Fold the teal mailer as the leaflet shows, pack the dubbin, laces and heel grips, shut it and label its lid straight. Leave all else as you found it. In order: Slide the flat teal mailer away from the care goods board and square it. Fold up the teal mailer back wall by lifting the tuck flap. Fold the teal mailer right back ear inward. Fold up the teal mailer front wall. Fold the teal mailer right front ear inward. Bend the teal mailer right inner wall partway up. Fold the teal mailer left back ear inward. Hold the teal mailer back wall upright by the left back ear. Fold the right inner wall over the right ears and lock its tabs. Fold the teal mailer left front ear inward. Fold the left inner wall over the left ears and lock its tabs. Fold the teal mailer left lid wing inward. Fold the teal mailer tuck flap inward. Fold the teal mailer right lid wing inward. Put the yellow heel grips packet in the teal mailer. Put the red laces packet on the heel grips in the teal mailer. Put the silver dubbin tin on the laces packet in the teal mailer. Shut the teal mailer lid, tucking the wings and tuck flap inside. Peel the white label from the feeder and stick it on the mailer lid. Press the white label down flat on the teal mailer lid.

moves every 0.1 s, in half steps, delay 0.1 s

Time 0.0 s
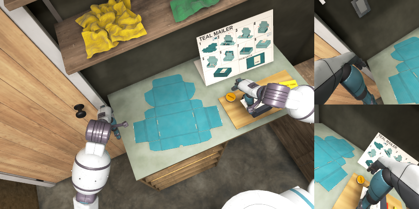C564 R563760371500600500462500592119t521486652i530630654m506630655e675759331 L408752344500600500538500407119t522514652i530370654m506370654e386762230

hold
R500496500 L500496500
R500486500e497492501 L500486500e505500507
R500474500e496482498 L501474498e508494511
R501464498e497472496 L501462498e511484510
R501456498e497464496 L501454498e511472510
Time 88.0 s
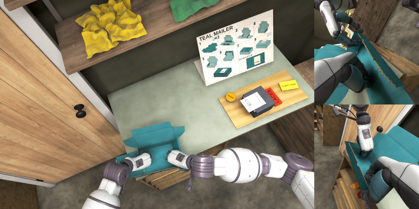C564 R483789300498600499414499550042t521527653i530590654m506589655e612779292 L434795311473586543406485470000t517454653i529437652m506435653e391733177

R514514507500464500500
R511512510501464498500t500498500m500502500
R512512511502466496500
R510512512504472497500m499502500
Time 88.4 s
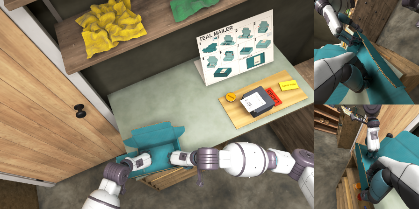C564 R485790301499600501405499530044t521526653i530590654m506591655e618775295 L434795311473586543406485470000t517454653i529437652m506434653e391733177

hold
R500506509
R499504506498500499500
Rm500498499
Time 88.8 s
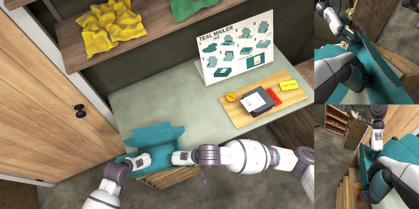C564 R486791302500600502403499523045t521526653i530590654m506593655e620773296 L434795311473586543406485470000t517454653i529437652m506434653e391733177

R495504504 L495504504500500500500
R495504504m500497499
Rm500497500
L497508501
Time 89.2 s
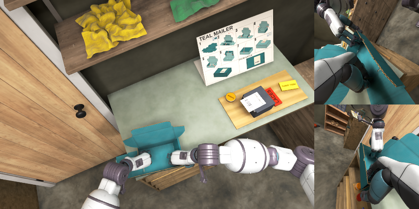C564 R485791303500600502403499524045t521526653i530590654m506591654e619773296 L434795312474586544405486471000t518454653i529437652m506434654e391732177

Rm500497500
hold
R500504500500500500500
R504504500500494500500m500496499 L496518498496498500500
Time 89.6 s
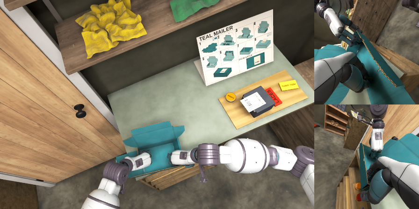C564 R485791302500600502403499523044t521526653i530590654m506591655e619773296 L434795312473586544405486471000t518454653i529437652m506434654e391733177

R512506502503484499500 L496536495494498499500
R516508508505476498500 L496542494
R514510516507470499500
R510508523508466497500 L496540495
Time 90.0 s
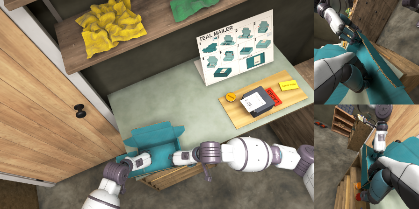C564 R488791303499600506400499509044t521526653i530590654m506591655e623770298 L434795312473586543406486470000t516454653i529437652m506434653e391733177

R508508529508464497500
R505506525508474497500t501504500i500497500m500499500
R498506517508486497500t501505500i500496500m500500501
R491504509508494497500i500496500m499500500
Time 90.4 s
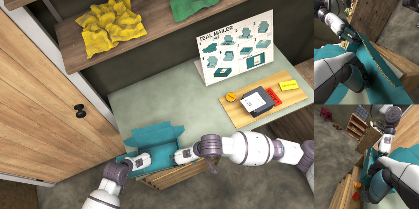C564 R489792307499599512401500490041t521528653i530589654m506591655e625766301 L434795312473586543406486470000t516454653i529438652m506434653e391733177

R486504506508498497500t500504500i500501500m500499500
R487504504508498497500t500503500
R487504504509498496500t500503500
R487502504509498496500t500503500
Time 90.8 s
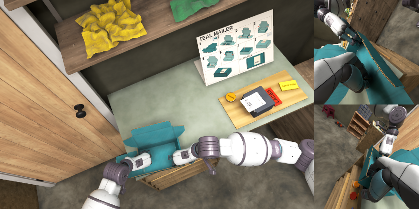C564 R487792308501598519401504488037t522533653i530590654m506590655e622766302 L434795312473586543406486470000t516454653i529438652m506434653e391733177

R487502504508498497500t500503500
R487502503506498496500t500503500
R487504503506498496500t500503500
R487504503506498496500
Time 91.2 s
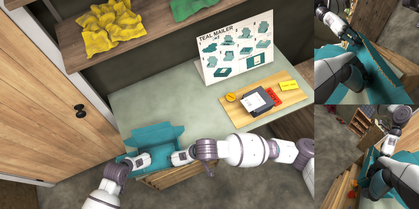C564 R486792308503597523401506487033t522536653i530590654m506590655e619765303 L434795312473586543406486470000t516454653i529438652m506434653e391733177

Rt499502500
Rt499503500
hold
Rt500503500
Rt500503500
Rt501500500
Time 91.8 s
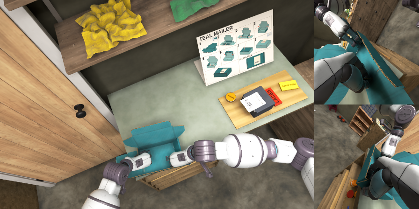C564 R485792308503597525401507486030t521540653i530590654m506590655e618765303 L434795312473586543406486470000t516454653i529438652m506434653e391733177

R504502505499500506500t501508497i500493499m500496499
R517502506497498514500t502518494i500487498m500492498
R523504507495494522500t503525491i500482496m500490497
R519504507494492529500t502519493
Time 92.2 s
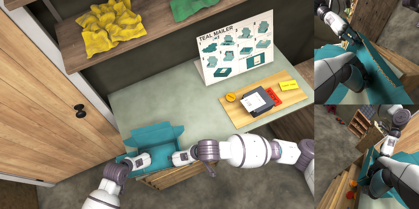C564 R488792309494597524401498485012t522551650i530584654m506585654e626766301 L434795312473586543406486470000t516454653i529438652m506434653e391733177

R513504505493490535500i500485495m500491497
R510504503494490537500t501510497i499484495m500490497
R503502504497496519500
R491502500500502491500t502508498
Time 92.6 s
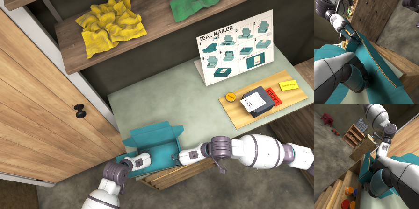C564 R489793309474595520404478480007t521556648i529583654m505584654e638770294 L434795312474586543406486470000t516454653i529438652m506434653e391733177

R480498499504506471500i500484495m501490496
R476500499506510463500t502509497i500483495m501489496
R480500499506508471500t502512496
R487500500503504486500t502516494i500487496m500493498
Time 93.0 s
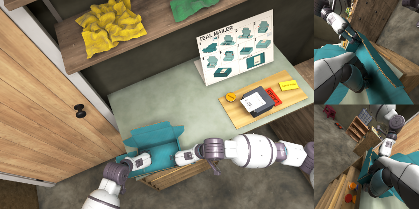C564 R487793308494597524401498485008t522550651i529578653m506579653e625767300 L434795312473586543406486470000t516454653i529438652m506434653e391733177

Rt502519492
hold
Rt502518493
R490502502499500497500t501508497i500495498m500497499
